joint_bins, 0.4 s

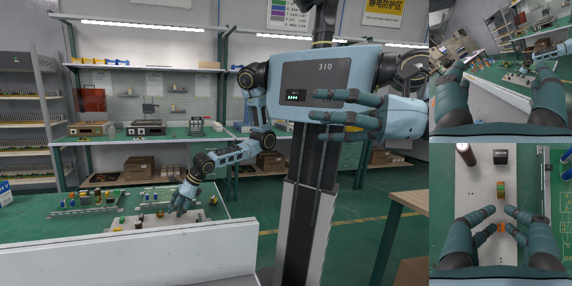R joints -19 -10 19 106 -15 -55 114, 375 -374 43, 40 -33 -86, -64 -77 0, 12, tips 19 -15 130, 19 13 129, -19 15 130, -19 -14 129. L joints 8 49 -8 120 128 -61 0, 404 101 453, 6 -100 -7, -90 -2 -43, 112, tips 19 66 131, 19 -66 131, -19 -66 131, -19 66 131. Torso joints 867. Base. Camera 826 175 500, -76 -60 -25, -62 78 2

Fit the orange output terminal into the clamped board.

128 128 128 127 128 129 128 7 128 132 128 128 126 128 128 131 128 128 125 128 128 128 128 128 128 128 128 255 128 128 128 128 128 128 128 128 128 128 128 128 128 128 128 128
